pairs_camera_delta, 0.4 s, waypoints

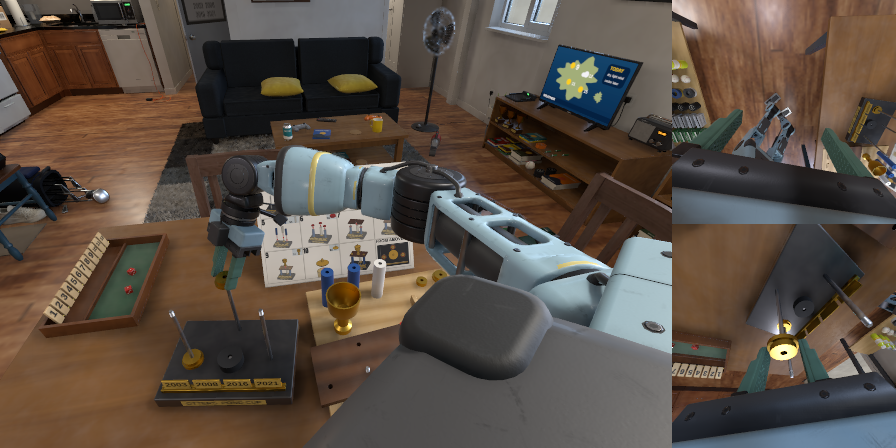R -218 102 636, -31 91 28, 72 42 -56, 41. L -351 238 40, -1 81 59, 7 -59 80, 110. Base. Head -46 37. Camera 1415, 0 -80 -60

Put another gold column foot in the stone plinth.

R: position x=+0 y=+80 z=+59 rotation rx=+0.0 ry=+0.0 rz=+0.0 grip=-39 | L: position x=+0 y=+0 z=+0
